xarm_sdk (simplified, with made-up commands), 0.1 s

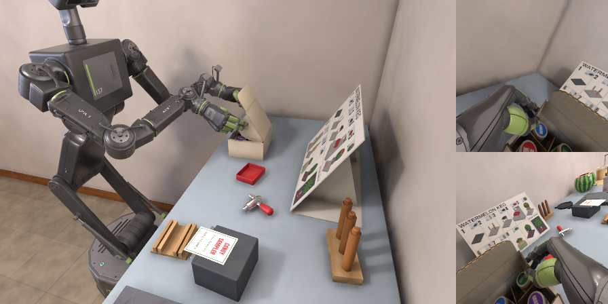R 616 56 142, 69 49 -53, 57 -82 0, 5, tips 18 40 123, 25 63 128, 6 56 125, -10 43 56, -22 42 51. L 613 211 143, 71 -45 -53, -54 -84 0, 4, tips 17 -37 125, 25 -58 128, 7 -54 126, -10 -43 56, -22 -42 51. Base. Camera 895 -825 571, -31 80 -51, 94 33 -5
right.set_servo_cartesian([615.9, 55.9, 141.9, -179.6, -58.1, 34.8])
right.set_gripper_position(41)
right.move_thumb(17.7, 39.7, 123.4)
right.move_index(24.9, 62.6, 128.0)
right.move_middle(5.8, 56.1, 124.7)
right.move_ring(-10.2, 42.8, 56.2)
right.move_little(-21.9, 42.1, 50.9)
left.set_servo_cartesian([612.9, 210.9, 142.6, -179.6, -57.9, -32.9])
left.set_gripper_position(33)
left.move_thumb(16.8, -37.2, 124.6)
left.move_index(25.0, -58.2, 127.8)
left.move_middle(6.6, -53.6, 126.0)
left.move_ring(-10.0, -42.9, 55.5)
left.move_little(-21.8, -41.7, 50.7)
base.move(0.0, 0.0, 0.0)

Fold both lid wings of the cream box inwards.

right.set_servo_cartesian([607.5, 56.6, 122.6, -183.4, -60.3, 39.7])
right.set_gripper_position(0)
right.move_thumb(16.3, 51.3, 119.0)
right.move_index(22.1, 46.1, 122.1)
right.move_middle(5.5, 49.1, 121.4)
right.move_ring(-10.5, 42.4, 55.8)
right.move_little(-21.2, 41.2, 51.5)
left.set_servo_cartesian([606.7, 210.6, 122.3, -175.6, -60.0, -38.2])
left.set_gripper_position(0)
left.move_thumb(17.3, -53.2, 119.1)
left.move_index(21.6, -43.2, 122.6)
left.move_middle(5.8, -45.5, 121.9)
left.move_ring(-10.1, -43.1, 55.1)
left.move_little(-21.4, -41.7, 50.8)
base.move(0.1, 0.0, 0.0)
